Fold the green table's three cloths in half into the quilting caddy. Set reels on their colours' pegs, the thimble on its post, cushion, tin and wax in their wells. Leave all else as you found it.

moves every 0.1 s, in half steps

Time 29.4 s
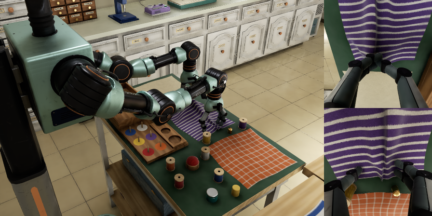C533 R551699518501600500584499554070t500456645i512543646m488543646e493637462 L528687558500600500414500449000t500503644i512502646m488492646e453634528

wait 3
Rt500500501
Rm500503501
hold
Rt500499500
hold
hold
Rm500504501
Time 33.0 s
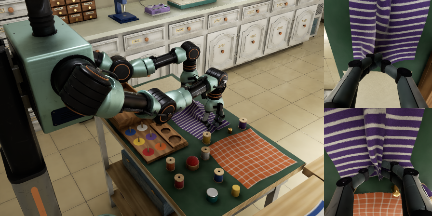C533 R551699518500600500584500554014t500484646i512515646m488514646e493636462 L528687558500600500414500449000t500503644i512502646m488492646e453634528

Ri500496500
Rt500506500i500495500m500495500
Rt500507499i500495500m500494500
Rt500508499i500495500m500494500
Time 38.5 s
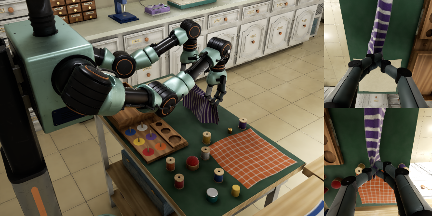C533 R551667518500600500585499553000t500489646i512501647m488502647e494631466 L527663557500600500414500449000t500503644i512502646m488493646e457629528

R498480498 L498484498
R498482498500500500500 L498486498
R500482498 L498486498
R500482498 L498486498
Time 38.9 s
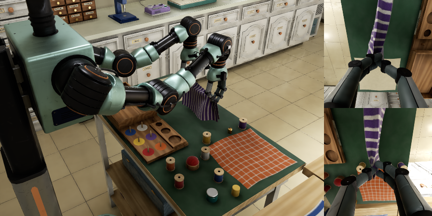C533 R551664518500600500585500553000t500489646i512501647m488502647e495629466 L527660557500600500414500449000t500503644i512502646m488493646e457628529

R498484498 L496488498
L496492498
L498496498
R498498498
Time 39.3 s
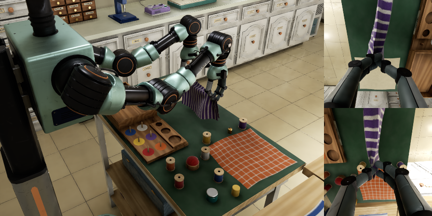C533 R551662518500600500585500553000t500489646i512501647m488502647e495629466 L527659557500600500414500449000t500503644i512502646m488493646e457627529

hold
hold
hold
hold
hold
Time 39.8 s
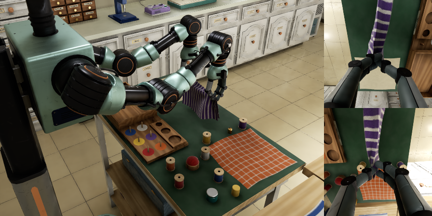C533 R551662518500600500585500553000t500489646i512501647m488502647e495629466 L527659557500600500414500449000t500503644i512502646m488493646e457627529

hold
hold
hold
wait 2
B498504500
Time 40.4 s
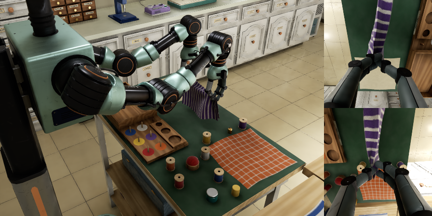C533 R551662518500600500585500553000t500489646i512501647m488502647e495629466 L527659557500600500414500449000t500503644i512502646m488493646e457627529

B494512500
B488523500
B483533500
B478542501
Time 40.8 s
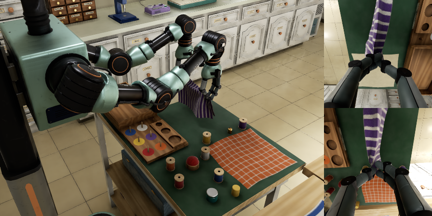C533 R544662522500600500585500553000t500489646i512501647m488502647e486629472 L520659562500600500414500449000t500503644i512502646m488493646e449627534

B474548501
B472552501
B471555500
B470558500
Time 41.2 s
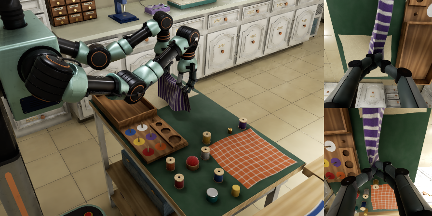C533 R520662536500600500585500553000t500489646i512501647m488502647e464629485 L496659575500600500414500448000t500503644i512502646m488493646e426627547

B471557501
B471555501
B473551501
B477544501
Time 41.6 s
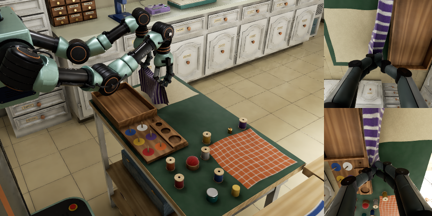C533 R496662550501600500585500553000t500489646i512501647m488502647e441629498 L472659590500600500414500448000t500503644i512502646m488493646e403627560

B481537501
B486528500
B490519500
hold
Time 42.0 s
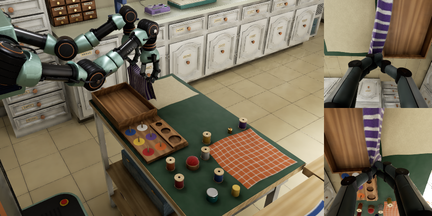C533 R483662558501600500584500554000t500489646i512501647m488502647e428629506 L459659597500600500414500448000t500503644i512502646m488493646e390627568

hold
hold
hold
hold
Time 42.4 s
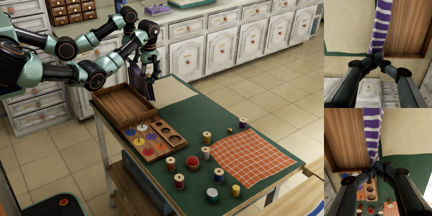C533 R484662557500600500584500554000t500489646i512501647m488502647e428629506 L460659596500600500414500448000t500503644i512502646m488493646e390627568

hold
hold
hold
hold
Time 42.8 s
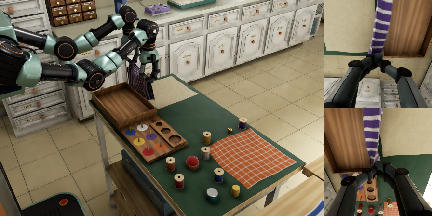C533 R483662558500600500584500554000t500489646i512501647m488502647e428629506 L459659597500600500414500448000t500503644i512502646m488493646e390627568

hold
hold
hold
hold
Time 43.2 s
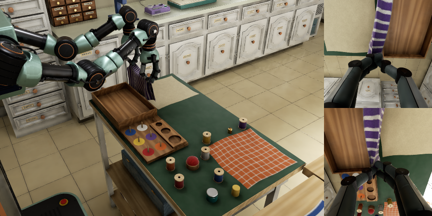C533 R484662558500600500584500554000t500489646i512501647m488502647e428629506 L459659597500600500414500448000t500503644i512502646m488493646e390627568

hold
hold
hold
hold
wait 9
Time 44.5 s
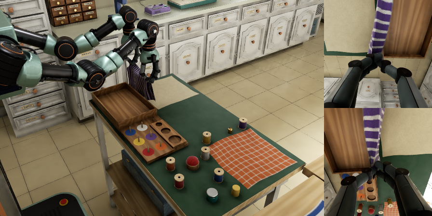C533 R484662558500600500584500554000t500489646i512501647m488502647e428629506 L459659597500600500414500448000t500503644i512502646m488493646e390627568

R500502500502500500500 L500504500
R504508502502500502500 L504510502498500498500
R506512501504500504500 L504512502496500496500
R508512501 L504514502496498496500
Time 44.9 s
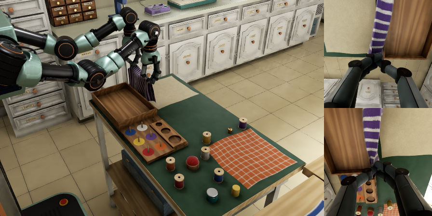C533 R485664558499600502584500554000t500489646i512501647m488502647e429628505 L460661597501600498414500448000t500503644i512502646m488493646e389627569

R506516501504500504500 L504518502496498496500
R506516499506500503500 L502518502496500496500
R504516498506500503500 L500520502496500496500
R502518498506500503500 L500520500494498497500
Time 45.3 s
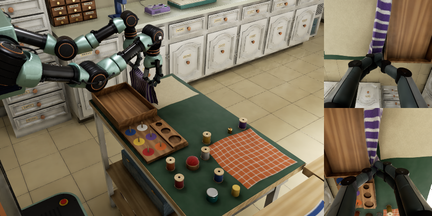C533 R487668558497600505584500554000t500489646i512501647m488502647e431629503 L462666598503600495415500448000t500503644i512502646m488493646e389628570

R500520498506500503500 L498520498494498497500
R498520498504500504500 L496520496496500496500
R498518496504500504500 L493518495496500496500
R498514496504500502500 L491516495496500496500
